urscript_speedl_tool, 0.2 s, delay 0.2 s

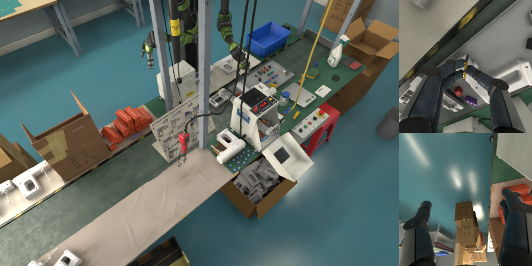R -391 1257 1548, -26 95 -17, 53 0 -85, 126, tips 0 -75 146, 12 74 147, -12 74 147. L 327 1423 1568, -2 100 1, 100 2 -6, 0, tips 0 8 144, 12 -8 146, -12 -7 146. Base. Camera 2251, 0 81 58, 100 0 0

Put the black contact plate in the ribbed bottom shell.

speedl(in_tool([0.000, 0.000, 0.000, 0.00, 0.00, 0.00]), a=5) # right
rq_move(0) # right
set_thumb([0.000, 0.000, 0.000]) # right
set_index([0.000, 0.000, 0.000]) # right
set_middle([0.000, 0.000, 0.000]) # right
speedl(in_tool([-0.176, -0.130, 0.010, -0.01, 0.01, 1.01]), a=5) # left
rq_move(255) # left
set_thumb([0.000, 0.000, 0.000]) # left
set_index([0.000, 0.000, 0.000]) # left
set_middle([0.000, 0.000, 0.000]) # left
set_base([0.000, 0.000, 0.00])
